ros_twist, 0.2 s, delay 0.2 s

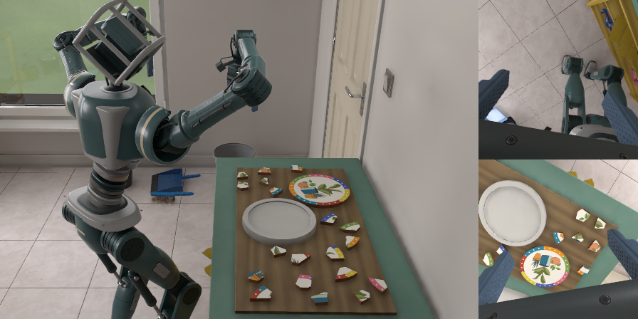R 358 -229 406, -2 0 -100, 8 100 0, 110. L 329 301 399, 0 -1 -100, 0 -100 1, 110. Base. Camera -791 -1342 1033, 63 62 -47, 70 -71 1

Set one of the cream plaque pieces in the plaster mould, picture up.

right_twist: {linear: {x: 0.272, y: 0.135, z: -0.195}, angular: {x: 0.17, y: 0.27, z: -1.43}}
right_gripper: {position: 0.110}
left_twist: {linear: {x: 0.000, y: 0.000, z: 0.000}, angular: {x: 0.00, y: 0.00, z: 0.00}}
left_gripper: {position: 0.110}
cmd_vel: {linear: {x: 0.000, y: 0.000}, angular: {z: 0.00}}
